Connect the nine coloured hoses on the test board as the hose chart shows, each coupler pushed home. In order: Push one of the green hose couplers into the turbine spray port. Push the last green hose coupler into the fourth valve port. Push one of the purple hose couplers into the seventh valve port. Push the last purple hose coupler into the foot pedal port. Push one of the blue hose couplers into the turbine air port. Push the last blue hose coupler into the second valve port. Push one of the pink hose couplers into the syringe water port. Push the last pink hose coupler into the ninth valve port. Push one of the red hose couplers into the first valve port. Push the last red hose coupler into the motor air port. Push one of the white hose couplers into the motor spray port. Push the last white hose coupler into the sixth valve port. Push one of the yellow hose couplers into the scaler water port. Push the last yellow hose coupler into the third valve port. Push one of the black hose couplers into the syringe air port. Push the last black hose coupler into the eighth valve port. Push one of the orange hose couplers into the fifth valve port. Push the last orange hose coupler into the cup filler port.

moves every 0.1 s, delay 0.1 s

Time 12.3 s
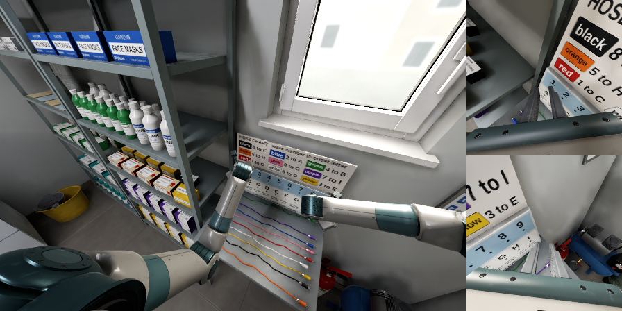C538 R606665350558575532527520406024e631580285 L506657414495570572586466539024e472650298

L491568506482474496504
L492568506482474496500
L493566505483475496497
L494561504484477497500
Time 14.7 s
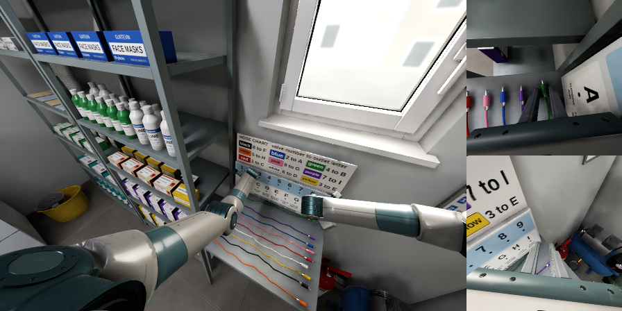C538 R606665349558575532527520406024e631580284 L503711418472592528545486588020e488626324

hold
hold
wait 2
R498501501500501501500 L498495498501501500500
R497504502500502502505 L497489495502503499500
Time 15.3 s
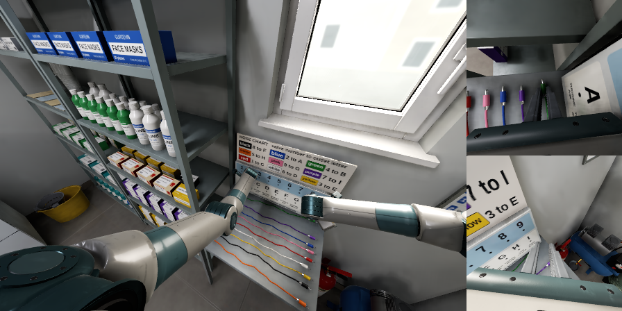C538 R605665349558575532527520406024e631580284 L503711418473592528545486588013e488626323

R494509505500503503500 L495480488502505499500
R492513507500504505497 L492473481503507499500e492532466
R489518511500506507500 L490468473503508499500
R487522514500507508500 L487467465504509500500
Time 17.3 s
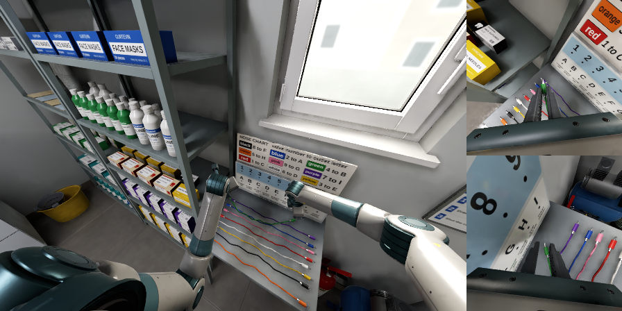C538 R589697370532594514485520403026e609600293 L492661380508583555589469534013e462658282

hold
hold
R497502499498495498500
R494506498496490496503
R490511498493483493500
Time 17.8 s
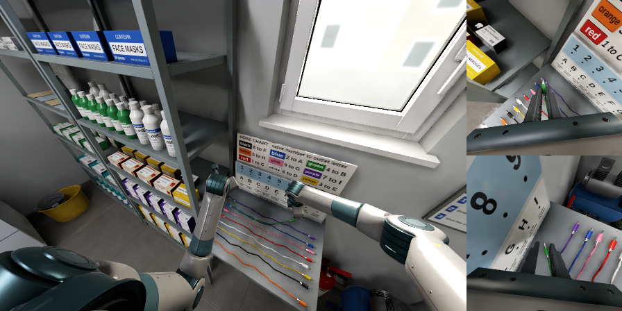C538 R589697370533593514486520403026e609600294 L492660380508583555589469534013e462658282

R488514498492478491496
R487517499492478492500
R489520499493482493500
R493522499495489496500
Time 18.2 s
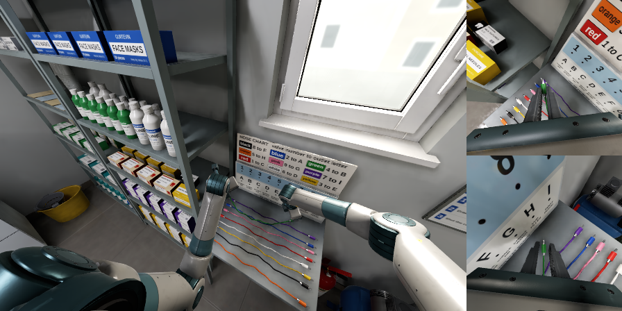C538 R586702370538591514511511401025e602602297 L492660380508583555589469534013e462658282

R496522499
R499517499500498499500
R499511500
R500505499
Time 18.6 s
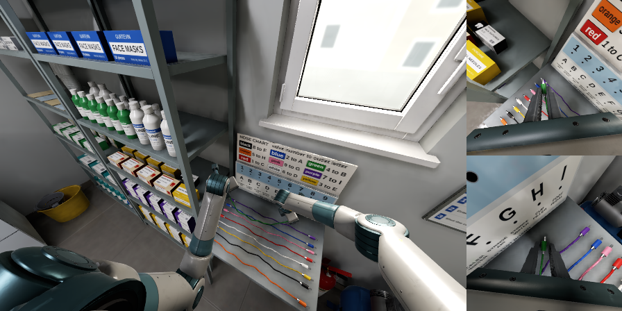C538 R584710370540591514521506402025e596606297 L492661380508583555589469534013e462658282

R500502499500500500475
hold
hold
hold
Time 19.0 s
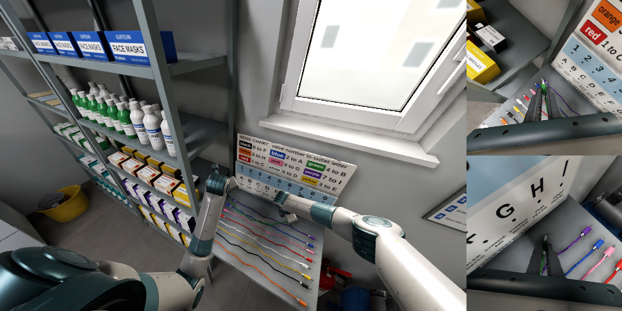C538 R584712370540590514521506402012e595607298 L492660380508583555589469534013e462658282

hold
hold
R499496499 L502498501500501500500
R496489499501500500500 L504498503500503501500
R491477501502497500500 L509498508499507503500
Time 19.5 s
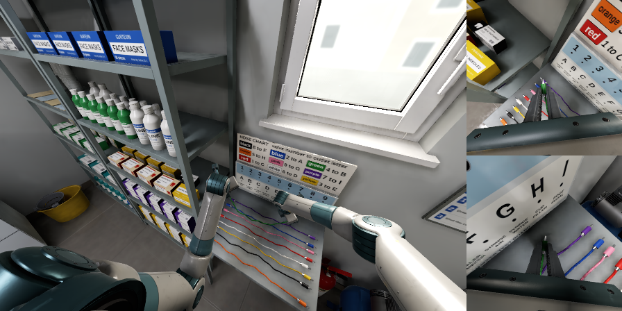C538 R584711370540590514521506402013e595607298 L492660380508583555589469533013e462658282

R483465502502493501500 L514498513498512505500
R473453507503487501500 L520498520497518507500
R464446511503481502500 L525498526497523508500
R457442515504476502500 L527499530497526508500
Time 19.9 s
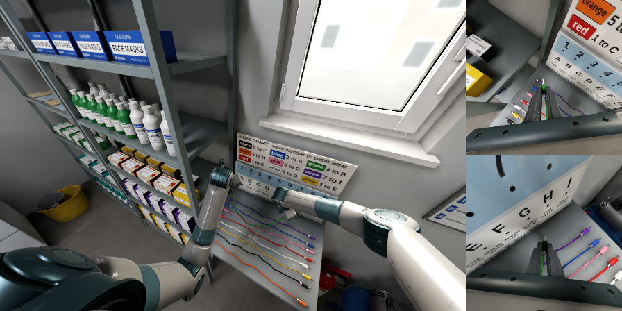C538 R577698372537590522532510406013e600601299 L497660386511585551595476519013e461656289

R454441518504473502500 L529500531497528508500
R453443523504471503500 L529500531497528509500
R455446528503470503500 L529500530497529509500
R459452533503470503500 L528501529497528510500
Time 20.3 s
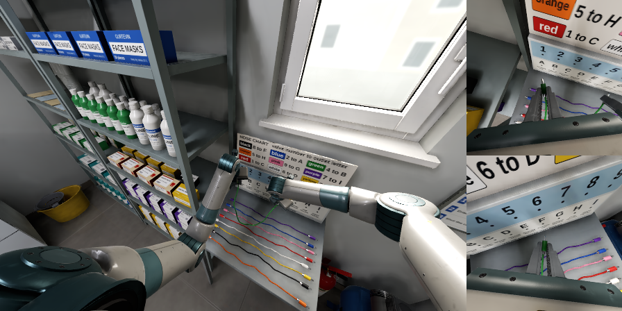C538 R561678379525590537560515422013e604588302 L508661397517589542598488487013e460649305

R462458537503471503500 L527503527497527510500
R469469534503476503500 L523512522498523508500
R477480528502482503500 L519523517499518506500
R487494517502489502500 L512537511500511503500
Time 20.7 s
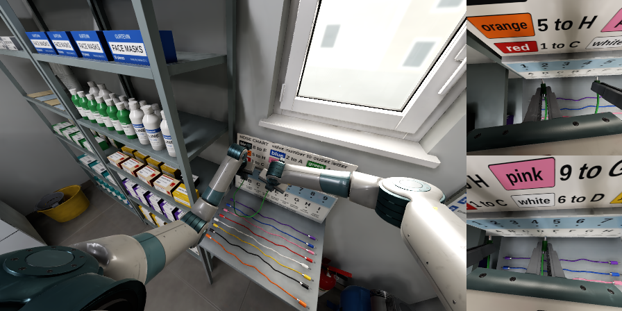C538 R548665391509589545582519446013e602578305 L517664407518593533590498457013e462639320

R493505510 L507547506
R498511505 L503553503
R499513504 L503553502501500500500
R501511504 L503545503
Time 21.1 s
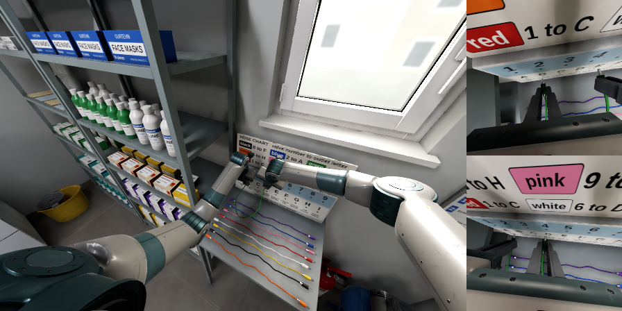C538 R545667395504589546585521452013e599579306 L519680410518593531587499451013e462639320

R501508504 L503533503
R502504504 L503518503
R503501504 L503508503
L503501502
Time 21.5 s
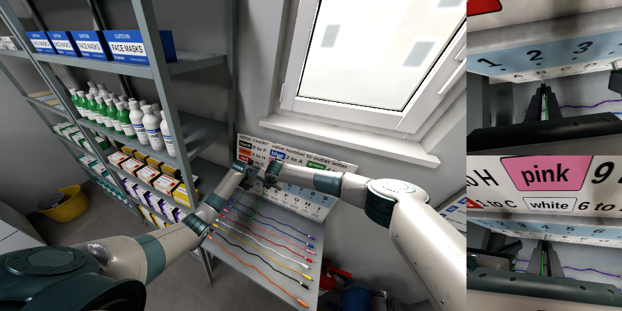C538 R545670397504589546585521452013e597581306 L520692411518593532587500451013e462640318

R502498501 L502499501
hold
hold
R500499499
